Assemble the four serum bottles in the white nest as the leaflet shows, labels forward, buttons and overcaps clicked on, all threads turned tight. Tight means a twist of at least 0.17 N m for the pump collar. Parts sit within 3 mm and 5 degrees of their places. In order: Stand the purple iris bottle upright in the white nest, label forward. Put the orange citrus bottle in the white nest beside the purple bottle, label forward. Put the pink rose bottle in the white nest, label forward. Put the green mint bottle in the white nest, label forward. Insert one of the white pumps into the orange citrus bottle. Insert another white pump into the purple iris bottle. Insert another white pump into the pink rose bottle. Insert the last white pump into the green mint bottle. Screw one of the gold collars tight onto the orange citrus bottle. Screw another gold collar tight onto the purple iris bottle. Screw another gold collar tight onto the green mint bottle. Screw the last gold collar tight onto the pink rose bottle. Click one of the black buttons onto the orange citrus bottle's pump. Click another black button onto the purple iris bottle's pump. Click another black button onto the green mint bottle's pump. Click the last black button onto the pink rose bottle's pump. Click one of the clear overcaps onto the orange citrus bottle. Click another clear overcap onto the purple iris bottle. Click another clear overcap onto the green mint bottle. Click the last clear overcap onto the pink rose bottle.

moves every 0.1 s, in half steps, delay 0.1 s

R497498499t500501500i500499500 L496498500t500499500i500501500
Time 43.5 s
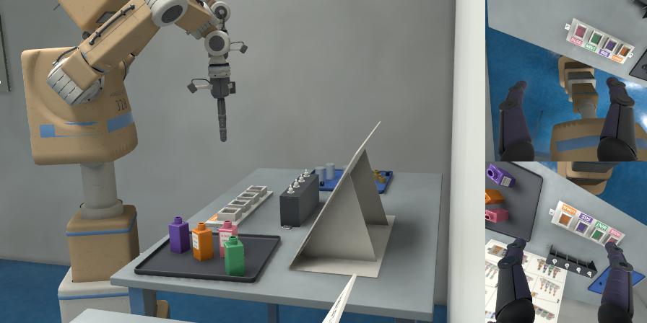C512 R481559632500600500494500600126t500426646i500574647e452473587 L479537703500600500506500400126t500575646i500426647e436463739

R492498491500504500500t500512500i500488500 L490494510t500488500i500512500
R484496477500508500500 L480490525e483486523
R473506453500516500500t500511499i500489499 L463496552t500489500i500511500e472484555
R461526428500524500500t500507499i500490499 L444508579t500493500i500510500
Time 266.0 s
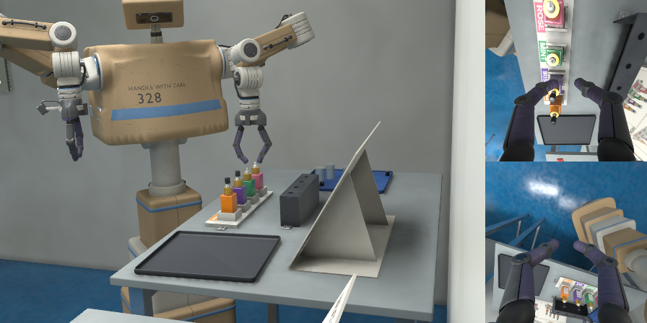C512 R384567625500600500496500600023t500480646i500520646e332484632 L503584663500600499597500475025t500522646i500479647e538494694

L593522589e576516588
L591526586e568518594
L591528586e561526601
L591532586e556534609
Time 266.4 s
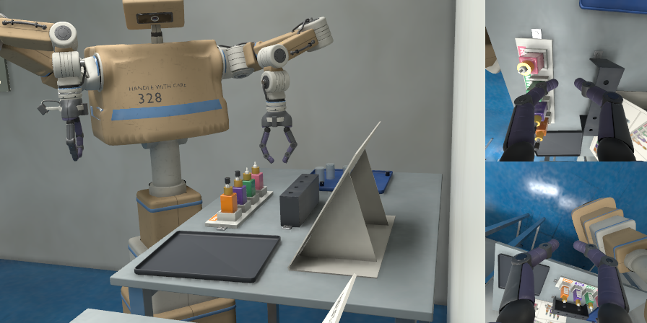C512 R384567625500600500496500600023t500480646i500520646e332484632 L523590681500600500597500475025t500522646i500479647e555497713

L590534584e542538609
L591536586e532540615
L588536583
L586540580
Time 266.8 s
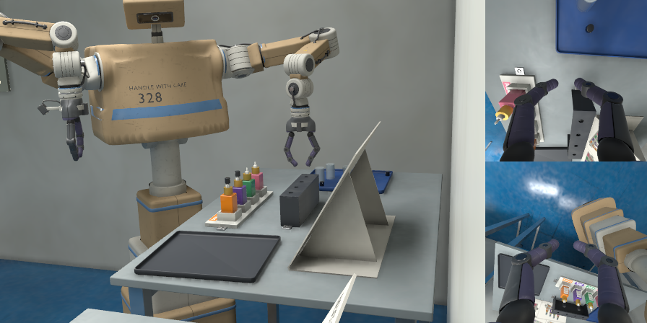C512 R384567626500600500496500600023t500480646i500520646e332484632 L544599701499600500597501475025t500522646i500479647e566508744

L580540574
L557534555
L535528537
L517514518
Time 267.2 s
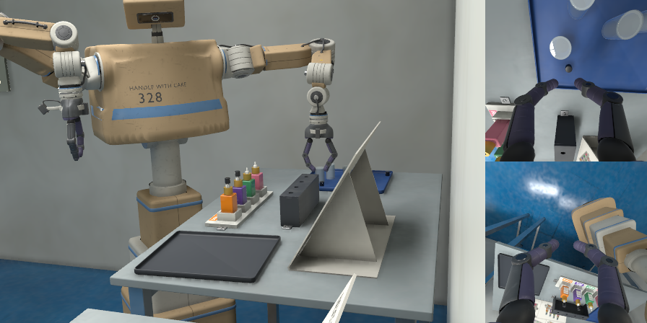C512 R384567626500600500496500600023t500480646i500520646e332484631 L557607713499600500597501475025t500522646i500479647e565515760

hold
hold
hold
hold
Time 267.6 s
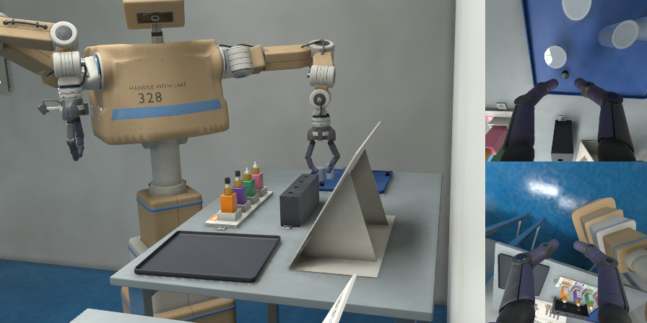C512 R384567626500600500496500600023t500480646i500520646e332484631 L558607713500600500597500475025t500522646i500479647e565515761

hold
L496496498
hold
hold
hold
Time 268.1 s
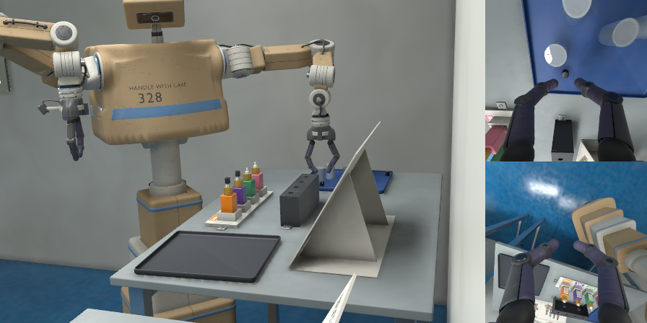C512 R384567626500600500496500600023t500480646i500520646e332484631 L558607713500600500597500475025t500522646i500479647e565515760

L496516500
L496536500
L497546502
Re500500500 L498544501e502522487
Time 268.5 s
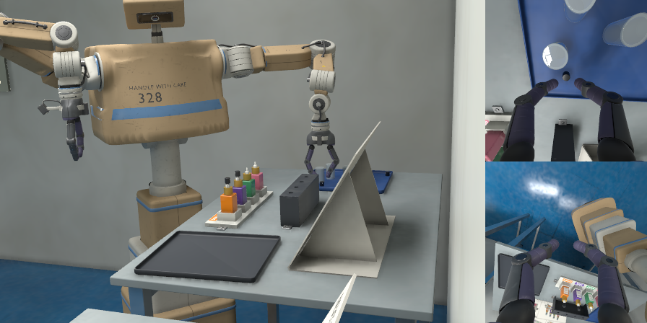C512 R384567626500600500496500600023t500480646i500520646e332484631 L558612713500600500597500475025t500522646i500479647e566516759

L498526501
hold
hold
hold
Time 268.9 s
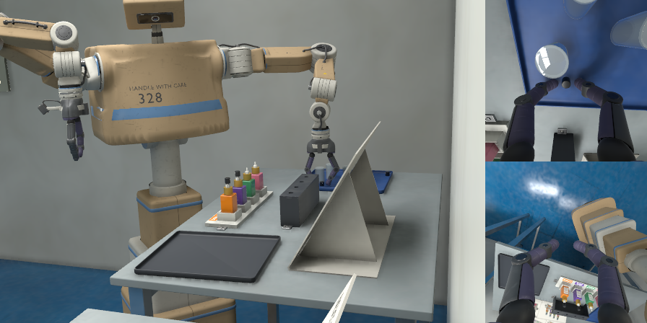C512 R384567626500600500496500600023t500480646i500520646e332484632 L558617713500600500597500475025t500522646i500479647e566519757

Lt500496501i500505500
L498498504
Lt500495500i500505500
Lt500494500i500506500
Lt500494500i500505500
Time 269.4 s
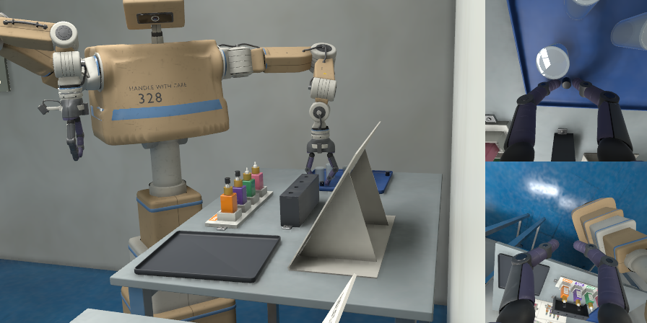C512 R384567626500600500496500600023t500480646i500520646e332484632 L558617713500600500597500475017t500518646i500484647e566519757

Lt500495500i500506500
Lt500497499i500506498
Lt500491495i500515493
Lt500485492i500523488
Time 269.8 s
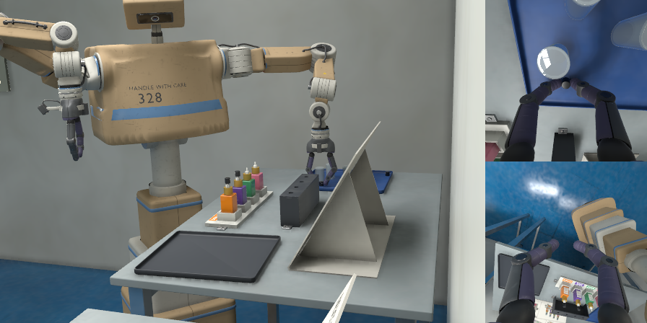C512 R384567626500600500496500600023t500480646i500520646e332484632 L557617713500600500597500475011t500514647i500486648e566519758

Lt500484492i500524488
Lt500484492
L498496501t500484493
hold
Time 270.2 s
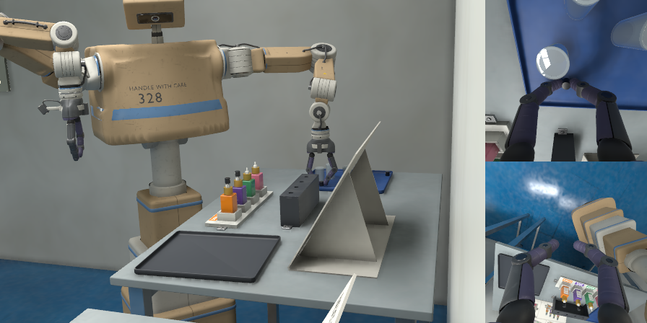C512 R384567626500600500496500600023t500480646i500520646e332484632 L558617713500600500597500475008t500513645i500488646e566519757

hold
hold
hold
L492480498
L482458489
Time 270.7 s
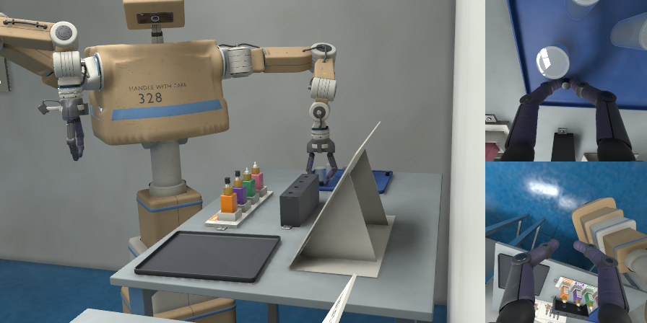C512 R384567626500600500496500600023t500480646i500520646e332484632 L558617713500600500597500475008t500513646i500488646e566519757

L458440471
L436432456
L421432447
L411434438e495450396
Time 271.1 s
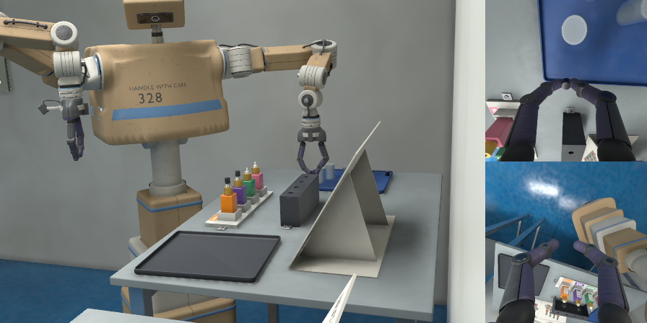C512 R384567626500600500496500600023t500480646i500520646e332484632 L548605706500600499597499475008t500513646i500488646e566515753

L406442437e482438381
L406446437e470438381
L403452436e455436383
L402454434e444442387
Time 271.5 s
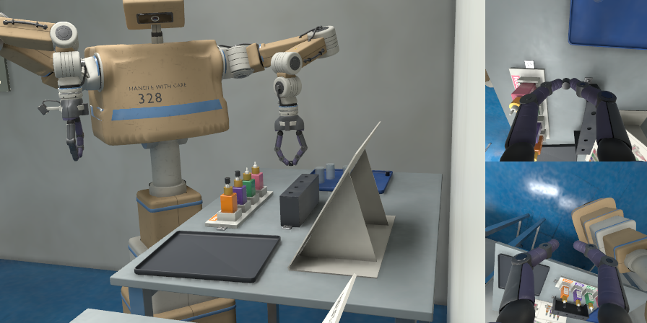C512 R384567625500600500496500600023t500480646i500520646e332484632 L526592691501600500597499475008t500513646i500488646e561501723

L399460434e436454394
L398466432e429468400
L402476434e425480410
L409484439e427490422
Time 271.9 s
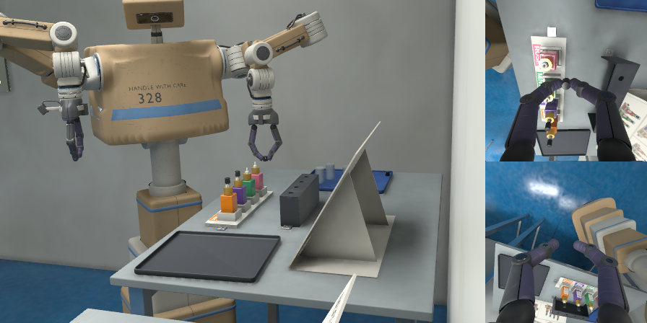C512 R384567625500600500496500600023t500480646i500520646e332484632 L506585676501600500597499475008t500513646i500488646e545492702

L436500456e447504445
L463514475e471514466
L486512492e488512484
Le498504497
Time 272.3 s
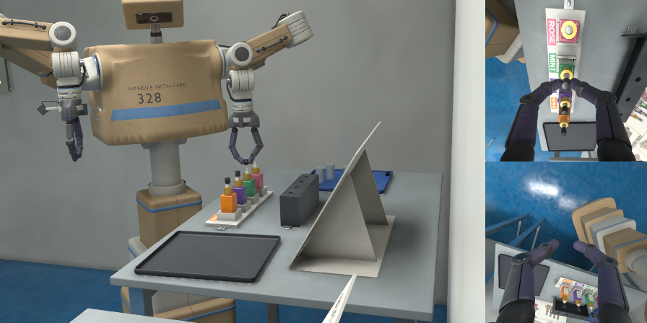C512 R383567625500600500496500600023t500480646i500520646e332484632 L496587669501600501597500475008t500513646i500488646e537494693

hold
hold
L499498503
hold
L502502503
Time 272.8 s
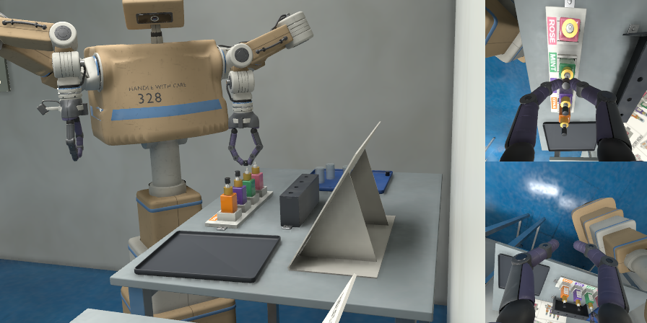C512 R383567625500600500496500600023t500480646i500520646e332484632 L496587669500600500597500475008t500513646i500488646e537494693

L502506503
L502510503
L502512503
L502508503
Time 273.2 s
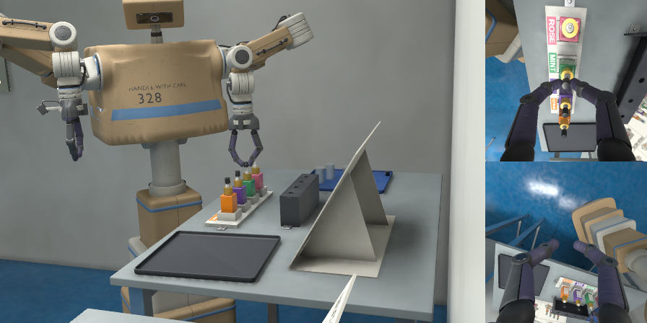C512 R384567625500600500496500600023t500480646i500520646e332484632 L496589669500600500597500475008t500513646i500488646e537495693

L502504503
hold
hold
L502496503
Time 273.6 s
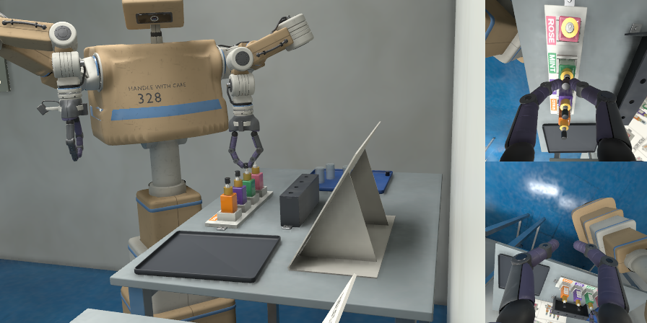C512 R383567625500600500496500600023t500480646i500520646e332484632 L496589669500600500597500475008t500512645i500488646e537495693

L502488503
L502488503
L499492503
hold
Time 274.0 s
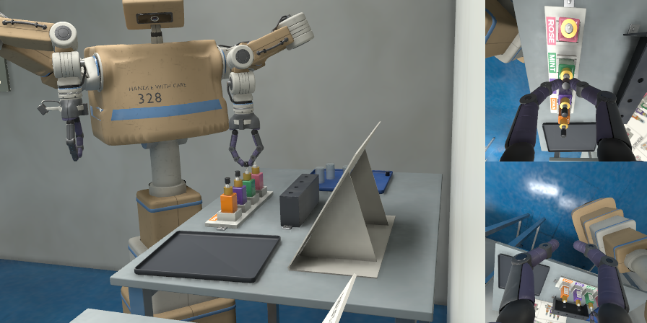C512 R384567625500600500496500600023t500480646i500520646e332484632 L496588669500600500597500475008t500513646i500488646e537494693

hold
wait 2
L503498505
hold
L503498505
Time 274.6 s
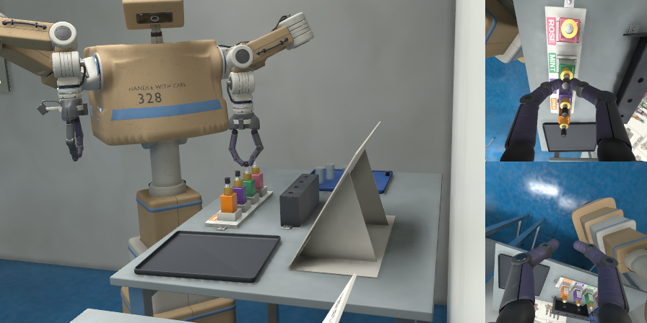C512 R383567625500600500496500600023t500480646i500520646e332484632 L496588669500600500597500475008t500513646i500488646e537494693

hold
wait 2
L500500504
L500504504
L500508504
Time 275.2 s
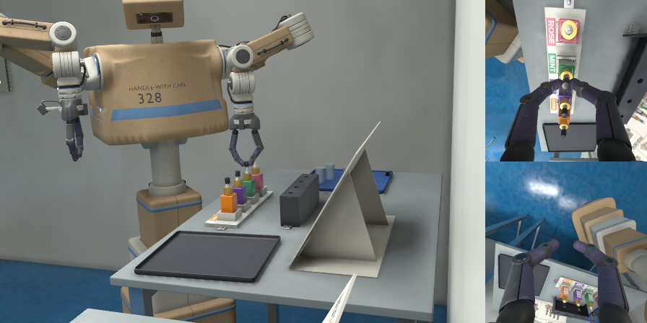C512 R383567625500600500496500600023t500480646i500520646e332484632 L496588670500600500597500475008t500513646i500488646e538494693

L499506503
hold
hold
L501500502t500476487i500536478
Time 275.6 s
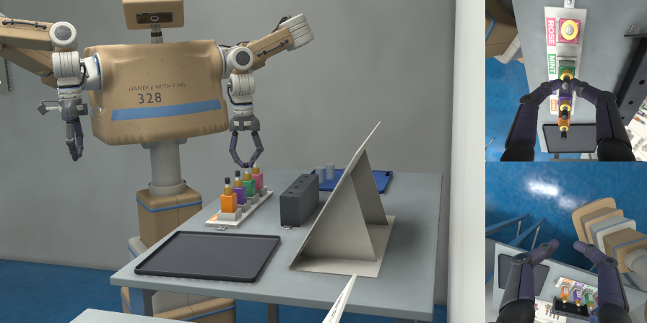C512 R383567625500600500496500600023t500480646i500520646e332484632 L496589670500600500597500475008t500513645i500488646e538495693

Lt500467479i500546464
L501500502t500466478i500547462
L501502502
L501512502
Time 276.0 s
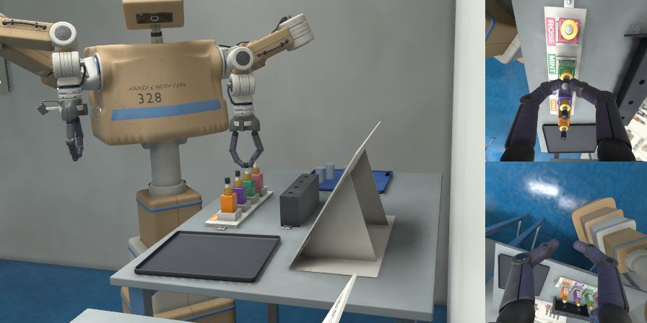C512 R384567625500600500496500600023t500480646i500520646e332484632 L496589670500600500597500475007t500512645i500488646e538495693

L501520502
L499516503
hold
hold
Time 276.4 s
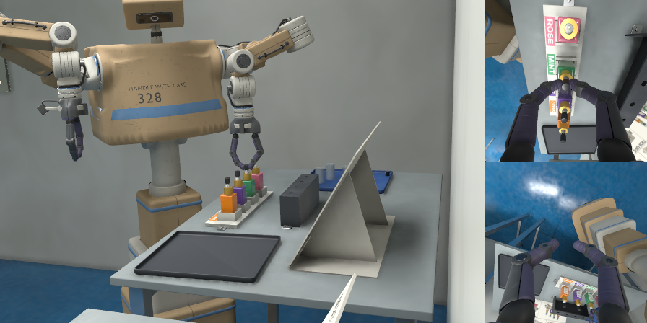C512 R383567626500600500496500600023t500480646i500520646e332484632 L496591670500600500597499475007t500512645i500488645e538497692

L499494503
L499480503
L501480502
L500486504
